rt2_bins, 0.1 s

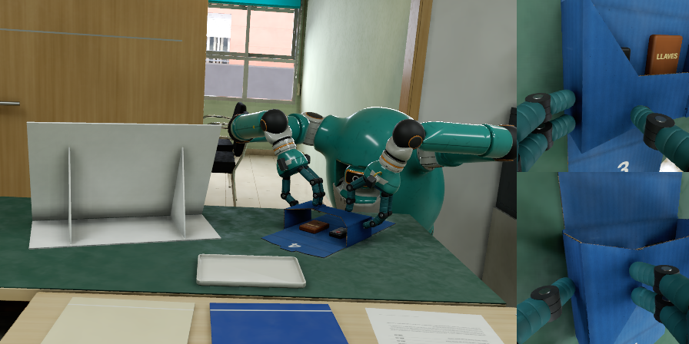R 571 95 55, -2 53 -85, -4 85 53, 45, tips 0 -32 145, 12 30 147, -12 31 146. L 565 248 62, 2 -42 -91, 3 -90 42, 45, tips 0 32 146, 12 -30 147, -12 -31 147. Base. Camera 1769 898 447, -76 -62 -21, -64 77 6

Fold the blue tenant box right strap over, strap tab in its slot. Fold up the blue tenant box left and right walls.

0 128 129 129 121 128 128 165 128 128 128 128 128 128 128 128 128 128 128 128 135 129 128 164 128 128 128 128 128 128 128 128 128 128 128 128
